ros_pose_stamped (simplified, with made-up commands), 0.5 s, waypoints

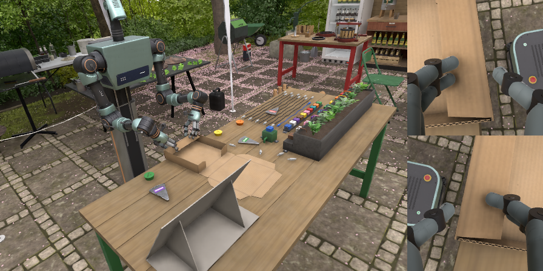R 446 -78 62, -2 56 -83, 97 22 13, 49, tips 0 -33 145, 12 20 145, -12 46 147. L 443 79 66, 2 -56 -83, -97 18 -14, 42, tips 0 30 146, 12 -27 147, -12 -32 147. Base. Camera 1465 -907 832, -59 65 -48, 76 64 -8
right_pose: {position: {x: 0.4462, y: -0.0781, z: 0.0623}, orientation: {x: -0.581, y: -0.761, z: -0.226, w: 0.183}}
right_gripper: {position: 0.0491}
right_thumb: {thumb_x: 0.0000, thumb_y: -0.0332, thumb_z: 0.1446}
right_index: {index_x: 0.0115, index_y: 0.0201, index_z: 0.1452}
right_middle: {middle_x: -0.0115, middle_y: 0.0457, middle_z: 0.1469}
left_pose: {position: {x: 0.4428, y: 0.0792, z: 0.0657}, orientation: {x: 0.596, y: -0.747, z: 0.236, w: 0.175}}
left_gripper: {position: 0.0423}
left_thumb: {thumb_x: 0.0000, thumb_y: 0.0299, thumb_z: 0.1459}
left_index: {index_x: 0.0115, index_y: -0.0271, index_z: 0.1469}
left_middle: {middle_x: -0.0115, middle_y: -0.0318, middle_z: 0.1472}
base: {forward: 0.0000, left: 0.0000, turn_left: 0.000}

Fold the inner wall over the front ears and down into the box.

right_pose: {position: {x: 0.4459, y: -0.0782, z: 0.0617}, orientation: {x: -0.584, y: -0.758, z: -0.226, w: 0.183}}
right_gripper: {position: 0.0363}
right_thumb: {thumb_x: 0.0000, thumb_y: -0.0258, thumb_z: 0.1456}
right_index: {index_x: 0.0115, index_y: 0.0246, index_z: 0.1464}
right_middle: {middle_x: -0.0115, middle_y: 0.0271, middle_z: 0.1469}
left_pose: {position: {x: 0.4417, y: 0.0788, z: 0.0637}, orientation: {x: 0.599, y: -0.745, z: 0.234, w: 0.177}}
left_gripper: {position: 0.0000}
left_thumb: {thumb_x: 0.0000, thumb_y: 0.0089, thumb_z: 0.1391}
left_index: {index_x: 0.0115, index_y: -0.0062, index_z: 0.1419}
left_middle: {middle_x: -0.0115, middle_y: -0.0115, middle_z: 0.1425}
base: {forward: 0.0001, left: 0.0001, turn_left: 0.000}
